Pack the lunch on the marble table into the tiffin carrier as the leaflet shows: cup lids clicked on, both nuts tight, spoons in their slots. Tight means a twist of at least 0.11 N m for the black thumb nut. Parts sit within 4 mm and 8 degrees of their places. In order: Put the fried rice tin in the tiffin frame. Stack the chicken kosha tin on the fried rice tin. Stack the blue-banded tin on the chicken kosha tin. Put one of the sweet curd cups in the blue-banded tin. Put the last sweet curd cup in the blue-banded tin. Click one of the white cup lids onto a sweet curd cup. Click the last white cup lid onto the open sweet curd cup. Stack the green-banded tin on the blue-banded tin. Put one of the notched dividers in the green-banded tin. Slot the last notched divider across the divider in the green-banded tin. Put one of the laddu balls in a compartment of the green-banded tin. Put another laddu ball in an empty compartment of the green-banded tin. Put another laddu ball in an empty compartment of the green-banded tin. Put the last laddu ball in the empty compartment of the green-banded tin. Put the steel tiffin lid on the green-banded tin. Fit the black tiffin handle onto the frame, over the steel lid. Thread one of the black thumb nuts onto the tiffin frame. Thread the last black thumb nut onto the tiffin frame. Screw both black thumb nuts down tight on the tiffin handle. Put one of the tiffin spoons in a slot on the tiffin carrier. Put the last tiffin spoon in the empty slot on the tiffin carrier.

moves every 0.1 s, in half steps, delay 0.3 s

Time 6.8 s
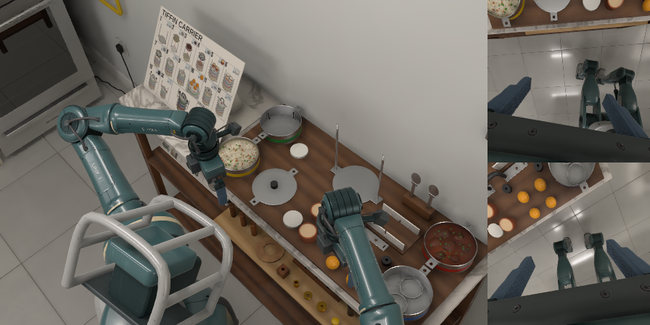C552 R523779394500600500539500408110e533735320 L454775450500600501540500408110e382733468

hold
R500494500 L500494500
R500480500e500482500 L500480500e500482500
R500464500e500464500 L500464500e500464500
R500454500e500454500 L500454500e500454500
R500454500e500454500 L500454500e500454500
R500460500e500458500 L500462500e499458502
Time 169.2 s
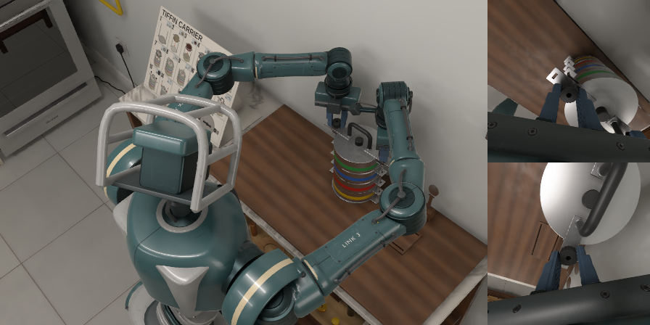C552 R562792474500600500534500594025e553739400 L535790504502600498590498457024e460738506

R502502501500620500500 L503500500501622498500
R502502501502622501500 L501500498500622497500
R503502503502622501500e497492500 L501500498500620497500e497504503
R503502503502622501500 L503500497501622498500
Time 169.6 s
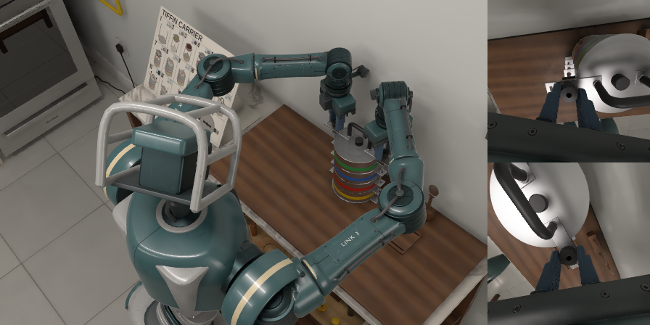C552 R562792474500600499594500534025e553737400 L535790504502600499526499403024e460739506

R503502503502622501500 L503500497501622498500
R503502503502622501500e497492500 L503500497501624498500e499502502
R504502501502622501500 L503500497501622498500
R504502501502614501510 L503502497501614498510
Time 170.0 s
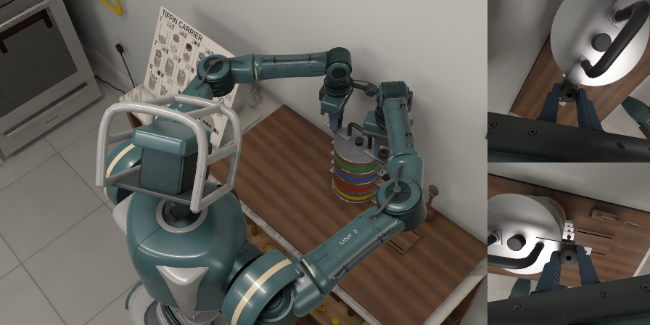C552 R562792474500600499586499450025e552735400 L535790505502600499442500418024e460740507

R504502501502576501508 L501500496500574497509
R503502500500524500500 L500500497500524497500
R498500499500458500500e500498500 L499500502501458498500e497492503
R497498500500406500500 L500500500500408500500
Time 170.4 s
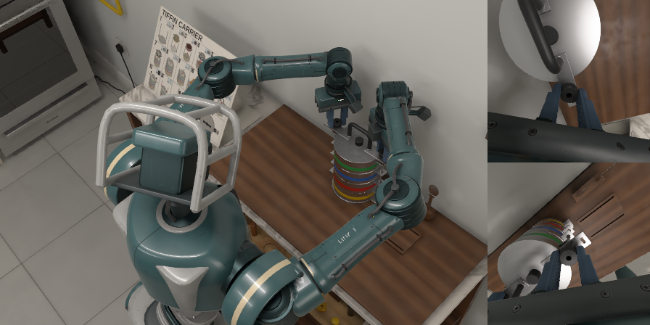C552 R562792474500600499518499402025e552734400 L535790505502600499400501491025e460741506

R500500500501382498500 L501500498499384502500
R500502500500378500500e504506498 L501502498497378500500e501494496
R500500500500378500500 L500502500499378502500
R500498500500380500500 L499498502500378500500
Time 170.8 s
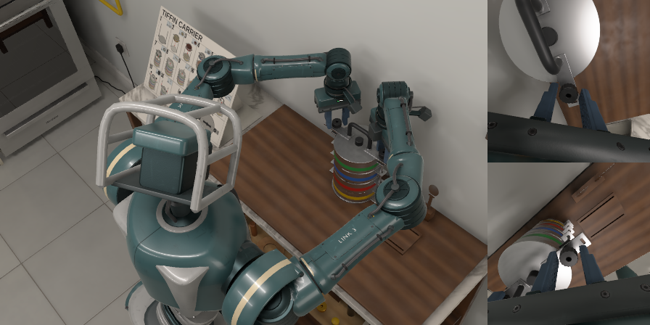C552 R562792474500600499537499407033e552734400 L535790504503600499404502472033e459741507

R500502500500378500500e503508500 L500498500500378500500e500494497
R500500500501378498500 L500500500497378500500
R500498500501378498500 L500500500497378500500
R501500498500380497500e500504500 L500502500499378502500e498492499
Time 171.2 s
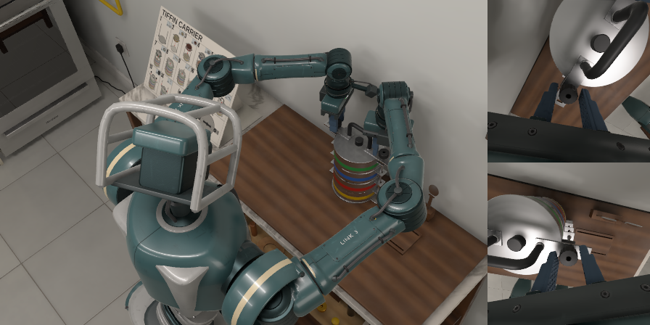C552 R562792474500600500595500469033e553736400 L535790504502600499461500408033e460740507

R500502500498380499500 L500500500499380502500
R500500500500378500500 L500500500500378500500
R500500500500378500500e502506501 L500500500500378500500e498492499
R502500501501386498484 L500500500500386500484
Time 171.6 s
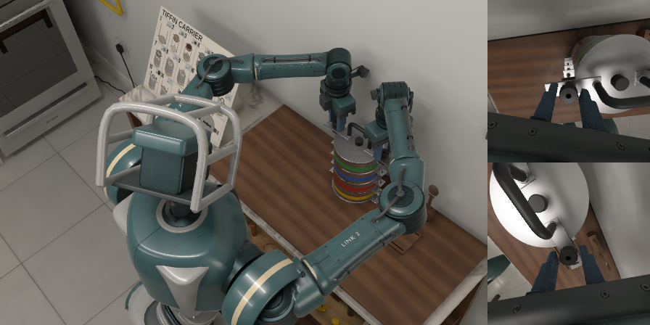C552 R562792474500600500585500553033e553737400 L535790504502600499546498411033e459739506

R499500502501426498500 L500498500498426499500
R500500500500478500500 L499500502498478499500
R500500500500542500500 L500500500500542500500
R500500500500594500500e498492499 L500500500500594500500e503500500
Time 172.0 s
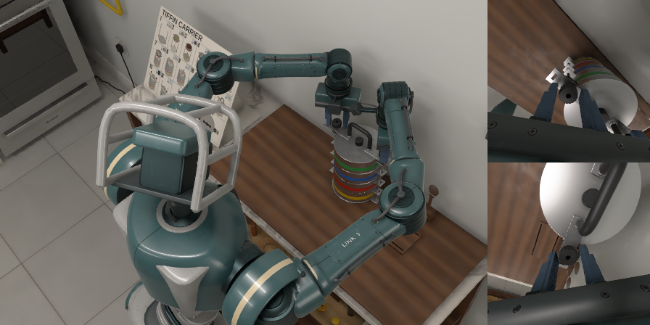C552 R562792474500600500514500599031e553739400 L536790504502600499597498477032e460737506

R500500500500618500500 L500500500500618500500
R500500500500622500490e498492499 L500500500501622498490
R500500500499622502500 L502500501501622498500
R502502501499620502500e495488503 L503500500501622498500
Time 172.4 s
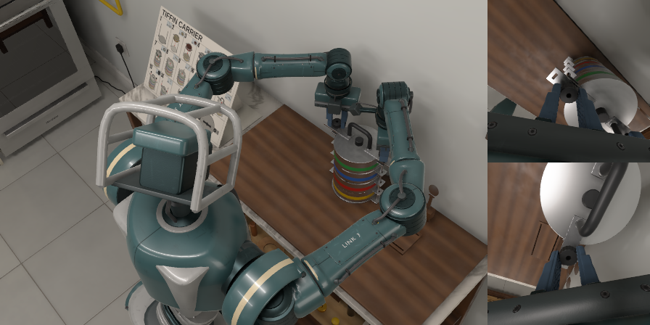C552 R562792474500600500534500594025e553739400 L535790504502600499591497458025e459738506

R502502501502622501500 L503500500501622498500
R502502501502622501500 L501500498501622498500e499504502
R502502501502622501500 L501500498501622498500
R502502501502622501500 L501500498501622498500e500500500
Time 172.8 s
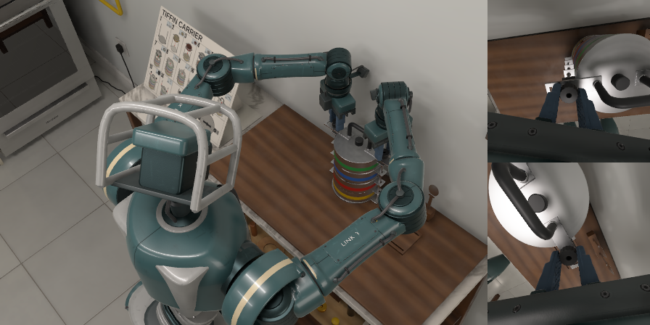C552 R562792474500600499594500534024e553737400 L535790504502600499525498403025e459739506

R502502501502622501500 L503500497501622498500
R502502501502622501500e497490500 L503500497501622498500
R502502501502622501500 L503500497501622498500
R502502501502614501510 L503500497501614498510
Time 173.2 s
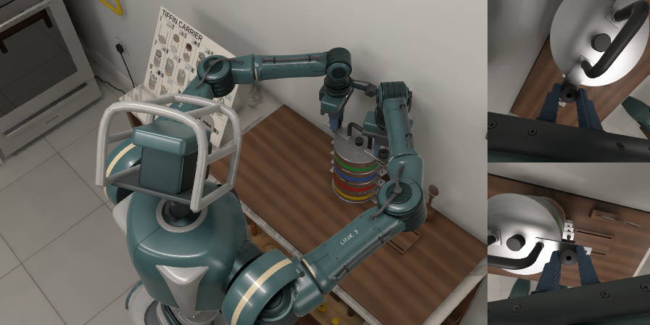C552 R562792474501600499586499449024e553736400 L535790505502600498442500419025e460740507

R502502501502574501509 L501500496501574498508
R500500500502522501500 L501500496501522498500e496496502
R500500500500458500500e498494496 L500500500501458498500
R500500500500408500500 L500500503498408499500
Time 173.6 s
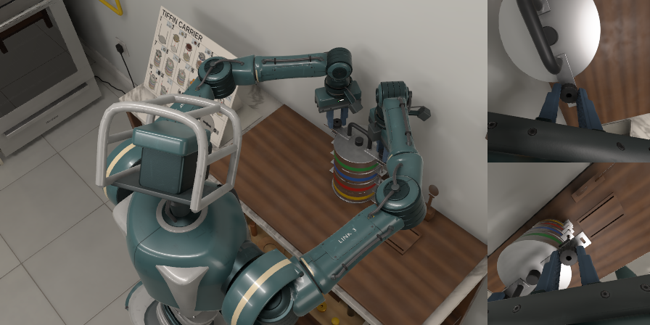C552 R562792474500600499518499402030e552734400 L535790505502600499400501491025e460742506

R500500500500382500500 L499502502497382500500e497492500
R500500500500378500500 L500502500499378502500
R500500500501378498500 L501500498499378502500
R501500498500380500500e501502498 L500500500500380500500
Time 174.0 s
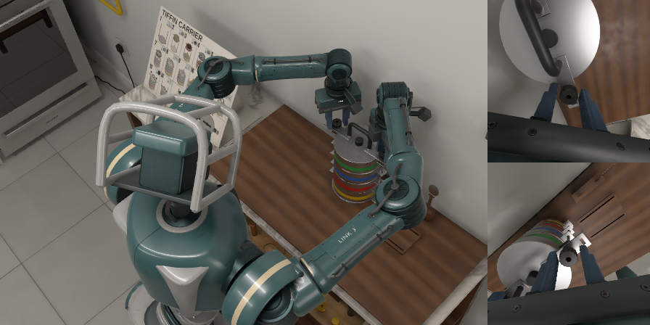C552 R562793474500600499537499407033e552734400 L535790504503600499404502472033e460741507

R500500500500380500500 L499500502500380500500
R500498500500380500500 L500498500499378502500e497490497
R500500500500378500500 L500500500497378500500
R502500501501378498500 L500500500498378499500
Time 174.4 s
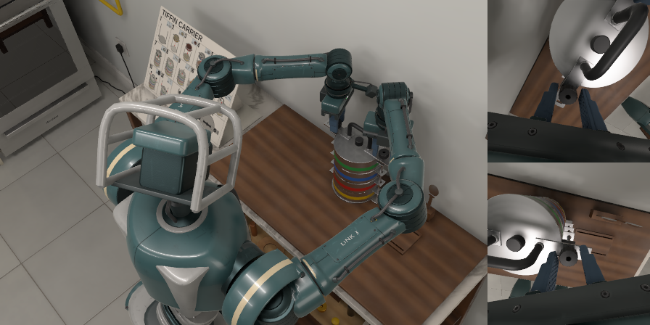C552 R562793474500600499595500469033e553736400 L536791504502600499461500408033e460740507

R500502500500378497500e501504498 L499502502500378500500e497494500
R500500500500378497500 L500500500499380502500
R500498500500378500500 L501498498497380500500
R500500500500386500484e500504500 L500500500497386500484e497494500
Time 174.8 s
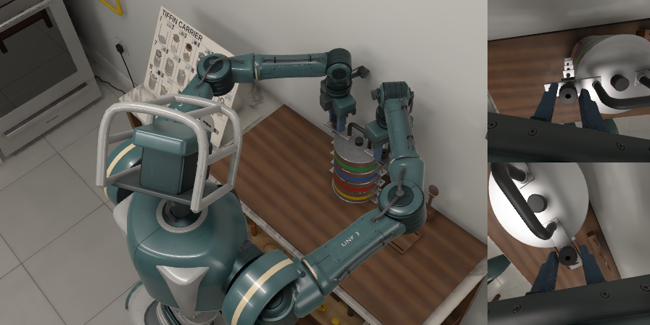C552 R562792474500600500584501554033e553738400 L535790504503600499546498411033e459739507

R500502500500426500500 L500500500500424500500
R500500500500470500500 L500500500500470500500
L501498498500494500500
hold
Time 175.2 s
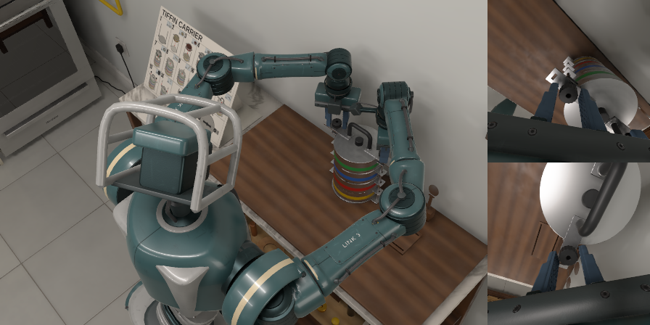C552 R562792474500600500514500599027e553739400 L535791504502600499597497477028e459738506

hold
R500500500500550500490 L500498500500550500490
R500500500500598500500 L500498500501598498500e499500502
R500500500500620500500e498492499 L501498498501620498500
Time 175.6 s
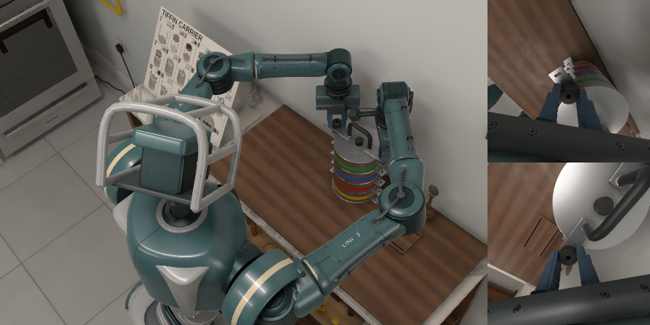C552 R562792474500600499501501600025e553739400 L535791504502600499600498491024e459737506

R500500500500620500500 L501498498501622498500
R500500500500622500500 L501498498501622498500
R502500501500620500500e497492500 L501498498501620498500
R502500501502622501500 L501498498501622498500
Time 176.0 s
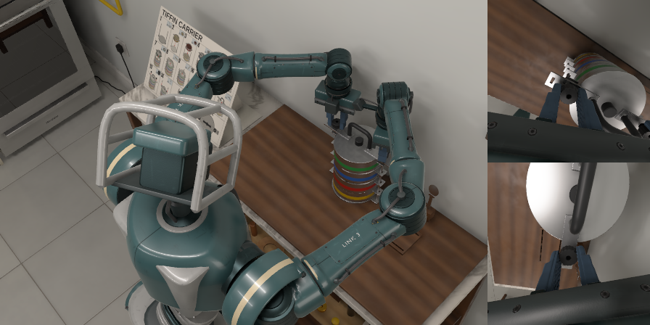C552 R562792474500600499554500584025e553738400 L535791504502600499580498440024e460738506

R502500501502622501500e496490502 L501498498501622498500e500500503
R502500501502622501500 L501498498501622498500
R502502501500622500500 L501498498501622498500
R502502501502622501500e496490502 L501498498501622498500e499504504
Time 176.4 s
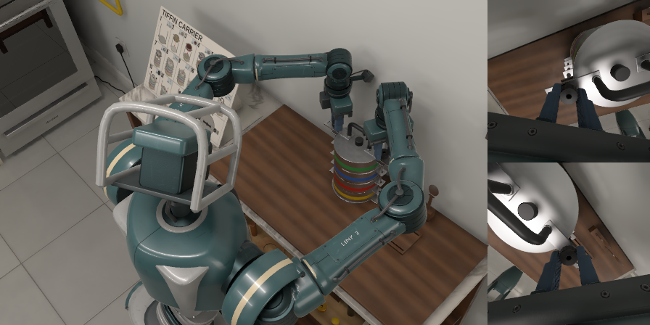C552 R562793474500600499599500513025e553737400 L535791504502600499504499400024e460740506

R502502501502622501500 L501498498501622498500
R502502501502622501500 L501498498501622498500
R502502501502614501510e496492502 L501498498500614497510e495500506
R503502500502574501509 L501498498500574497509
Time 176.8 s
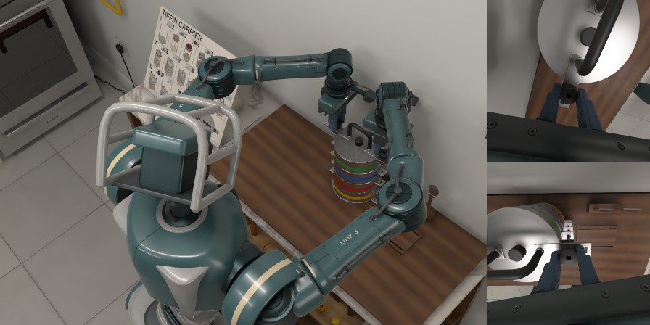C552 R562793474500600499573499432025e553735400 L535791504501600499425500433024e460741506

R503500500500522500500 L501498498501522498500
R500500500500458500500 L500502500500456500500
R499500502500408500500 L499502502500406500500
R500500500500382500500e503508500 L499502502500382500500e496494502
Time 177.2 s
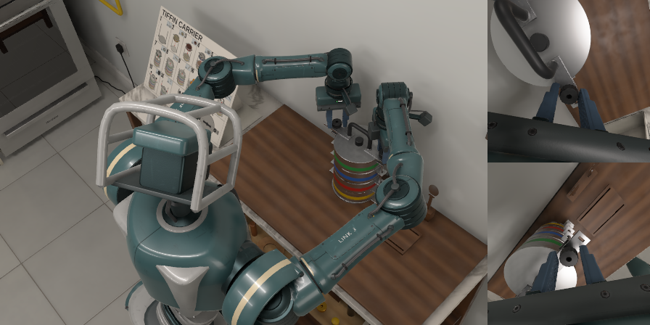C552 R562793474500600500507500400033e552733400 L536790504502600499400502502033e460741506

R500500500500378500500 L500500500500380500500
R500500500500378500500 L500500500498378499500
R501500498500378500500e501506498 L500500500497378500500e500494500
R500500500501378498500 L500500500497378500500
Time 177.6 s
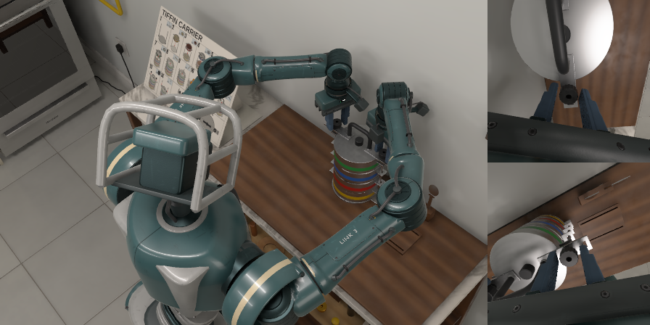C552 R562793474500600500556500417033e553735400 L535791504502600499413501451033e460741507

R500500500501378498500 L500498500499380502500
R500500500498378499500e502506501 L500500500499380502500e501492496
R500500500498380499500 L500500500499378502500
R500500500501380498500 L500500500500378500500
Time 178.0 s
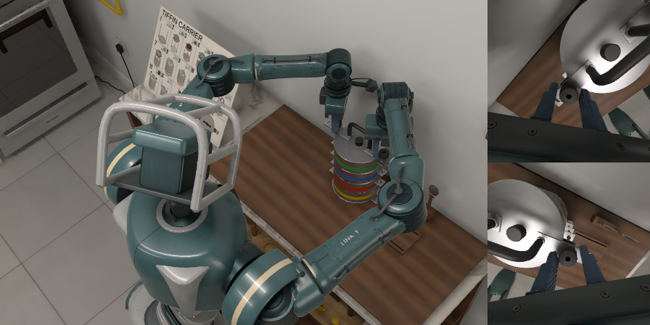C552 R562793474500600500600500491033e553737400 L535791504503600499482499402033e459740507

R500500500501380498500e501504498 L500500500500378500500e497496500
R500500500500378500500 L500500500498378499500
R499500502500386500484 L500500500497386500484e498492499
R500500500500426500500 L500500500499426502500
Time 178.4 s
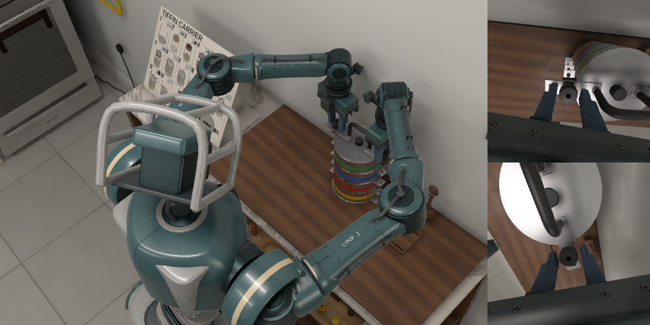C552 R562793474500600500571500571033e553739400 L535791504502600499564498423033e460739506

R501500498498478499500 L500500500500478500500
R503500500500542500500 L500500500500544500500
R502500501500592500500e497488500 L500500500500594500500
R503500500500618500500 L500500500501618498500
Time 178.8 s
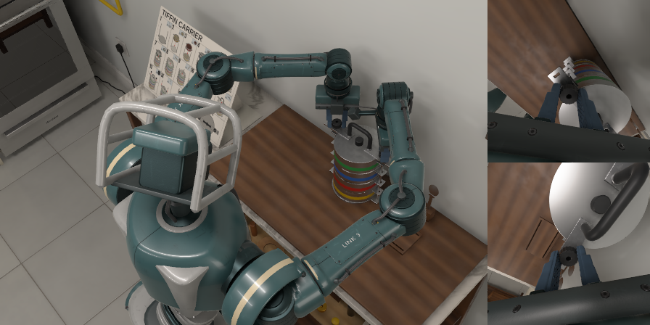C552 R562793474500600500504501600025e554739400 L535791504502600499599498488026e460737506

R503500500500624500490 L501500498501620498490e499504502
R501500498500624500500 L501500498501620498500
R501500498500622500500 L501500498501622498500
R500500500500622500500e497492500 L501500498501624498500e499502502
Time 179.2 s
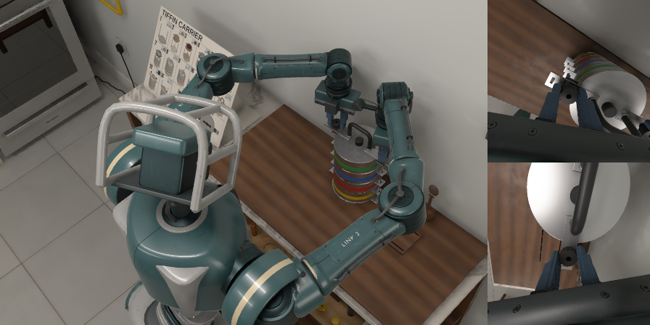C552 R562793474500600500553501585025e553738400 L535791504502600499579498439025e460739506

R500500500500622500500 L501500498501622498500
R500500500500622500500 L501500498501622498500
R500500500500622503500e497490500 L501500498501622498500e502504501
R500500500500622503500 L501500498501622498500
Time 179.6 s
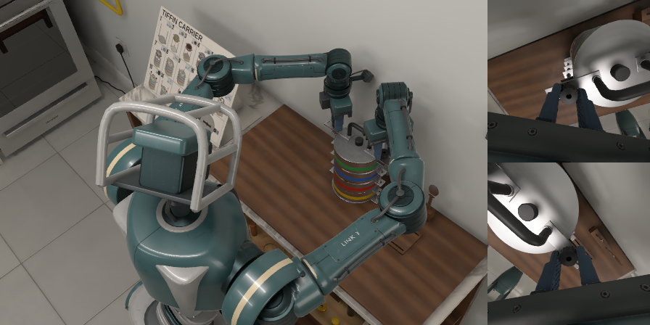C552 R562793474500600500599500513025e553737400 L535791504502600499504499400025e459740507

R500500500502622501500 L501500498501620498500
R500500500502622501500e497490500 L501500498501622498500e499502502
R500500500502614501510 L501500498503614497510
R500500500502574501508 L501500498501574498508
